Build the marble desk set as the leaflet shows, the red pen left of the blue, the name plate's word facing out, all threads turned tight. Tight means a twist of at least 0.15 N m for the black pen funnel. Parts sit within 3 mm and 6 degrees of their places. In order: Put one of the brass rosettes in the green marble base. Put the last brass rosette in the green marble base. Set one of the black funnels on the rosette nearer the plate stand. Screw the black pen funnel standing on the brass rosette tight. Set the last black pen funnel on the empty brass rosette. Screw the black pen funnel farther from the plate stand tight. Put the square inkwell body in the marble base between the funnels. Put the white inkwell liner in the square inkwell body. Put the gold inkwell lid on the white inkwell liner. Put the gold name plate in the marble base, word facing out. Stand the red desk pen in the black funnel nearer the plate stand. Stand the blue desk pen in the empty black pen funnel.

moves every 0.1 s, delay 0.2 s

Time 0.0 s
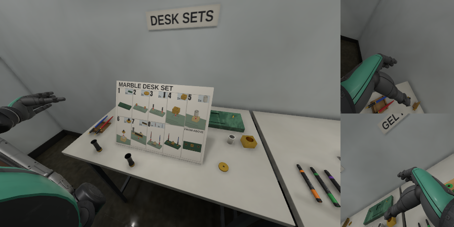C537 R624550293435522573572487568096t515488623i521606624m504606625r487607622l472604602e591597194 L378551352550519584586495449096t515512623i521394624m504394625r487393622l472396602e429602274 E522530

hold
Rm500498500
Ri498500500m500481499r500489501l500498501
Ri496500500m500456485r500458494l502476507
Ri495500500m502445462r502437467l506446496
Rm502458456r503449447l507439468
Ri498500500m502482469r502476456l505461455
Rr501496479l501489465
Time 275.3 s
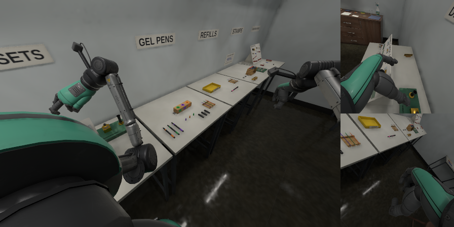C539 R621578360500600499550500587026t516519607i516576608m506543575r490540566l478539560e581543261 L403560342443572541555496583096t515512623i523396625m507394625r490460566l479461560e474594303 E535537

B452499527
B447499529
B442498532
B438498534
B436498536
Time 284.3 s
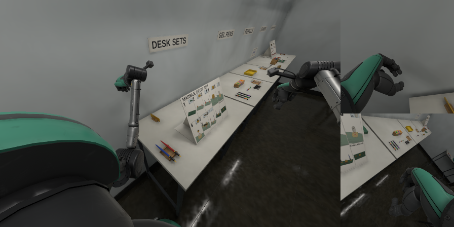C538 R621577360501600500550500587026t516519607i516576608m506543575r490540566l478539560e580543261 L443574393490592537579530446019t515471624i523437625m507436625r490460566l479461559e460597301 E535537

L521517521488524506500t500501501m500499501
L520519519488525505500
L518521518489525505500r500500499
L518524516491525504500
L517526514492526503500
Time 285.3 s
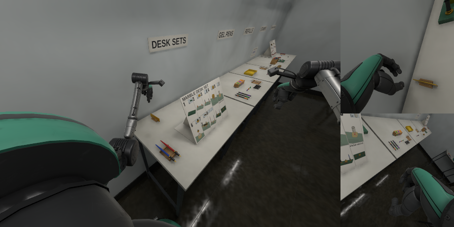C538 R621577360501600500550500587026t516519607i516576608m506543575r490540566l478539560e580543261 L464599410493599508493507401021t515471625i523435625m507435626r490460566l478461560e455592309 E535537

L509535504496527497500
L508534504496526498500
L507531504497524498500
L506524503498519498500
L504516502499512498500
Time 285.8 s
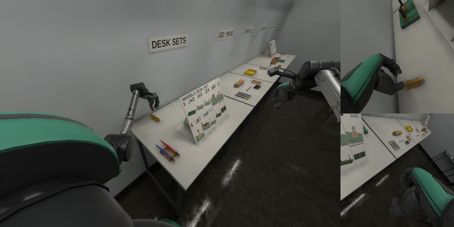C538 R621577360501600500550500587026t516519607i516576608m506543575r490540566l478539560e580543261 L470619413498600502446500416021t515471625i523435625m507435626r490460566l478461560e451589311 E535537

L501507500499506499500
L500501500
hold
hold
L495508498
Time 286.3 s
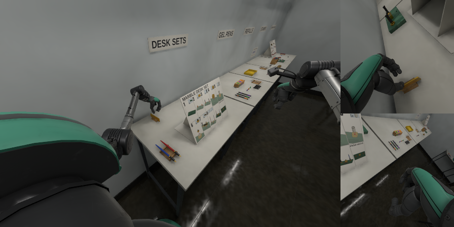C538 R621577360501600500550500587026t516519607i516576608m506543575r490540566l478539560e580543261 L471625414500600500433500426021t515471625i523435625m507435626r490460566l478461560e450585315 E535537

L492516496
L492520496
L496518498501500500500
L499517499
L500515500
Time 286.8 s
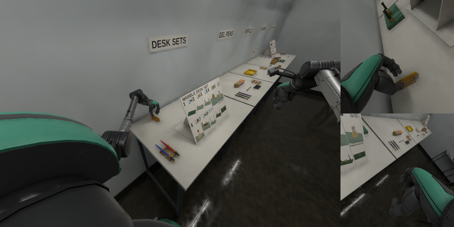C538 R621577360501600500550500587026t516519607i516576608m506543575r490540566l478539560e580543261 L469631412500600500433500426021t515471625i523435625m507435626r490460566l478461560e449587313 E535537

L500508500
hold
hold
Lt500496500i500502501m500504500
Lt500493500i500504501m500506500
Li500505500m500506500
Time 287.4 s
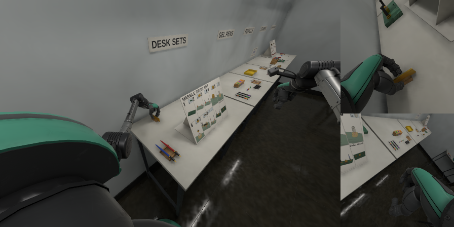C538 R621577360501600500550500587026t516519607i516576608m506543575r490540566l478539560e580543261 L468636412500600500433500426021t515471625i523435625m507435626r490460566l478461560e449588313 E535537

L500500500t500494499i500507499m500506499
Lt500494500i500507500m500506500
Lt500495500i500505500m500505500
Lt500496500i500506500m500505500
Lt500496498i500503499m499502498
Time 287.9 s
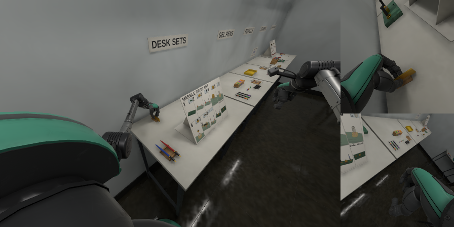C538 R621577360501600500550500587026t516519607i516576608m506543575r490540566l478539560e580543261 L468636412500600500433500426004t515462624i523443626m507444625r490460566l478461560e449588313 E535537

Lt501488495i499505497m499505496r500500498l501500498
Lt502480492i498508496m499508495r500500497l501500497
Lt502479491i498509496m499509495r500500497
Lt502481492r500500497l501500497
Lr500500497
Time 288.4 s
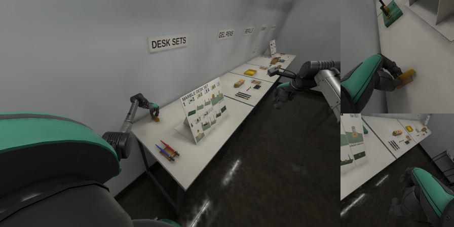C539 R621577360501600500550500587026t516519607i516576608m506543575r490540566l478539560e580543261 L468636412500600500433500426000t515460624i524446625m506446625r490460564l479461558e449588313 E535537

Lr500500497l501500498
Lr500500497l500500498
L500497500
L500487500r500499497l500500498
L500476499500499500500
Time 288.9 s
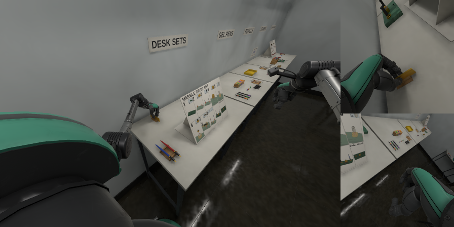C538 R621577360501600500550500587026t516519607i516576608m506543575r490540566l478539560e580543261 L468636412500600500433500426000t515459624i524446625m505446625r490460560l479461555e449588313 E535537

L501470494500499499500
L503468488501498497500r499499499l500499499
L507464477503496494500
L509460467505494492500e502525470
L510459462505493490500r500498499l500499499e506525467
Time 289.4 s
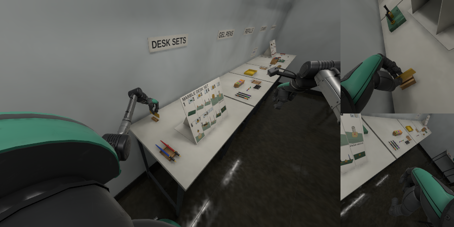C539 R621577360501600500550500587026t516519607i516576608m506543575r490540566l478539560e580543261 L469624410502600502435502424000t515459624i524446625m505446625r490459557l479460552e448590311 E535537

L510458460505492490500e508521469
L512458460504492491500
L514460461504491492500
L520464460502489495500e500510477
L526467460500487499500e490506484
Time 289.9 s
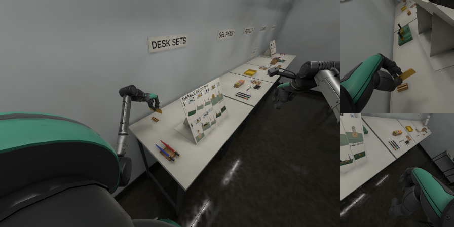C538 R621577360501600500550500587026t516519607i516576608m506543575r490540566l478539560e580543261 L475602391517598513447520417000t515459624i524446625m505446625r490457556l478459551e451602294 E535537

L534472460498485503500e493502494
L540479462496483507500
L544484465495482509500
L548490469494482509500
L551503478492485507500e525488524
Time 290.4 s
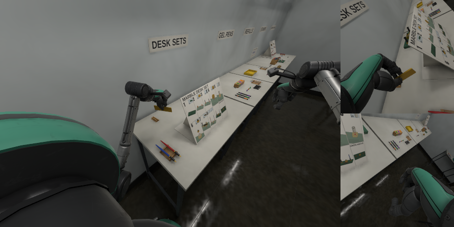C538 R621577360501600500550500587026t516519607i516576608m506543575r490540566l478539560e580543261 L490586369511598518470520407000t515459624i524446625m505446625r490457556l478459551e451605288 E535537

L552515488492488504500e522488520
L545524498492492501500i497510496m500509496l500499500e517490514
L539527504493495499500e514494508
L528522505495497498500e508495506
L519515504497499498500e502496506
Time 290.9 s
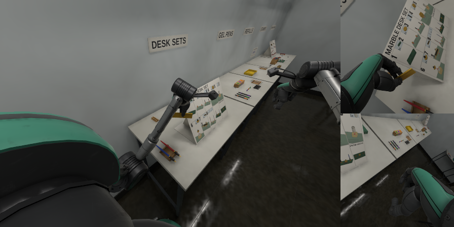C538 R621577360501600500550500587026t516519607i516576608m506543575r490540566l478539560e579543261 L516590359498600506494505400000t515459624i524446625m505446625r490457556l478459551e463600297 E535537

L509507502e499497504
L502502500500500499500e499500501
L500499500e499500500
L500500500
hold
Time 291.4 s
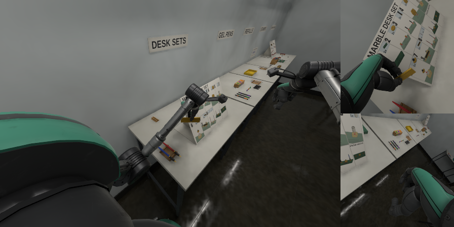C538 R621578360501600500550500587026t516519607i516576608m506543575r490540566l478539560e580543261 L525597360500600500497500400000t515459624i523446625m506446625r490457556l478458551e465598299 E535537

B500497502
B499493505
B499488508
B499483511
B498477514
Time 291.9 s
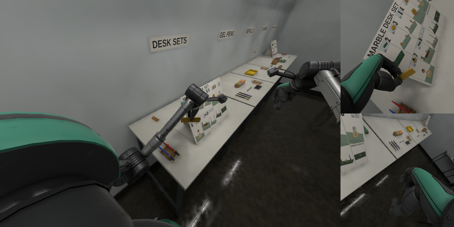C539 R621578360501600499550500587026t516519607i516576608m506543575r490540566l478539560e580543260 L525597360500600500497500400000t515459624i523446625m506446625r490457556l478458551e465598299 E535537

B498472517
B498468521
B498464524
B497460526
Lt501482493 B497456528
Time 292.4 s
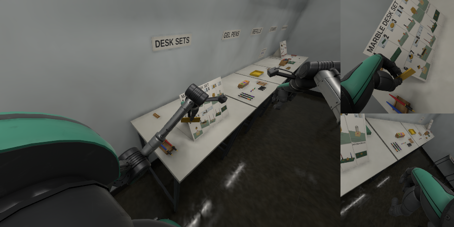C538 R621577360501600500550500587026t516519607i516576608m506543575r490540566l478539560e579543261 L525597361500600500497500400000t515459624i523446625m506446625r490457556l478458551e465598301 E535537

B497453531
B497450533
B497447534
B497444536
B497441538
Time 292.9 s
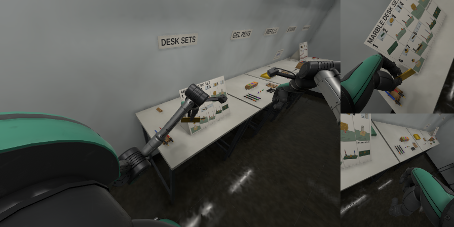C538 R621577360501600500550500587026t516519607i516576608m506543575r490540566l478539560e578543262 L525597361500600500497500400000t514460624i523446625m506446625r490457556l478458551e464598302 E535537

B497440539
B497439539
B497438540
B497438540
B497438540
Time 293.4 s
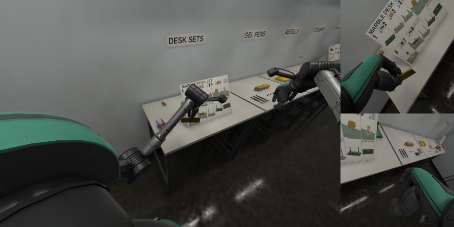C538 R621577360501600500550500587026t516519607i516576608m506543575r490540566l478539560e578543262 L525597361500600501497501400000t514460624i523446625m506446625r490457556l478458551e464598302 E535537

B497438540
B497439540
B497441539
B497442537
B497444536
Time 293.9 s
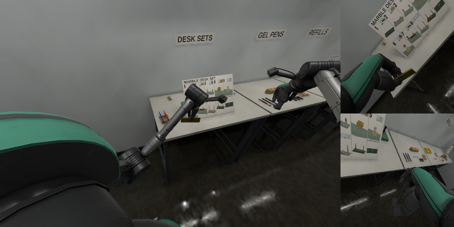C538 R621577360501600500550500587026t516519607i516576608m506543575r490540566l478539560e578543262 L525597361500600501497501400000t514460624i523446625m506446625r490457556l478458551e464598302 E535537

B497447535
B497450533
B497453530
B497456528
B497460526
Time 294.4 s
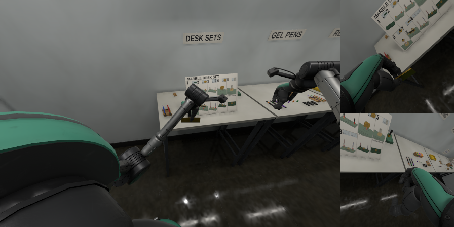C538 R621578360501600500550500587026t516519607i516576608m506543575r490540566l478539560e578543262 L525597361500600501497501400000t514460624i523446625m506446625r490457556l478458551e464598302 E535537

B498465523
B498469520
B498473517
B498478514
B499483511
